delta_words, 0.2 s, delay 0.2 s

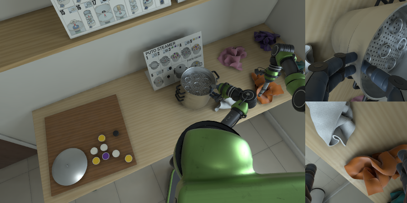R 614 951 564, 1 100 7, 21 -7 97, 126, tips 0 -75 146, 12 74 147, -12 74 147. L 313 942 502, -32 88 36, -59 -48 65, 0, tips 0 10 144, 12 -6 146, -12 -6 146. Base. Camera 1131, -4 90 43, 100 5 0

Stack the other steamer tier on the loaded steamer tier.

R right 0 tipaway 0 L down 1 near 1 tipaway 0 open 7t500504500i500496500m500496500 B500500500
